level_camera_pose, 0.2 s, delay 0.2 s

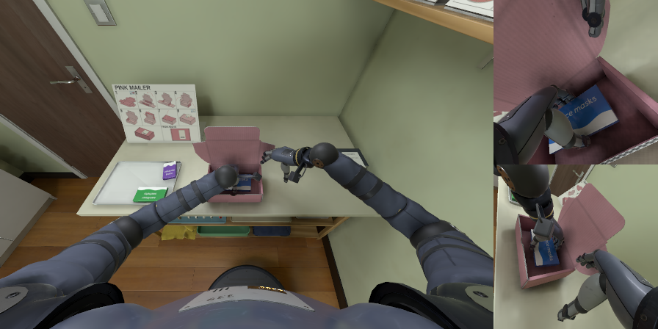R 108 524 381, -10 99 9, -71 -14 69, 96, tips 15 -12 123, 21 106 124, 4 106 125, -12 106 122, -28 105 102. L -52 628 393, -1 100 0, 0 0 -100, 78, tips 14 -2 125, 21 -95 127, 4 -96 125, -12 -97 122, -28 -94 107. Base. Head 0 52. Camera 1449, 0 79 62, 100 0 0
R527631345490599509429486569096t500500500i500500500m500500500r500500500l500500500 L487657348499600500500500400078t500500500i500500500m500500500r500500500l500500500 B500500500 E500500

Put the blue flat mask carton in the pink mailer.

Rm500499500r500501500l501499500 L487663348500600500500500400064t501472498i499514502m500509499r500505501
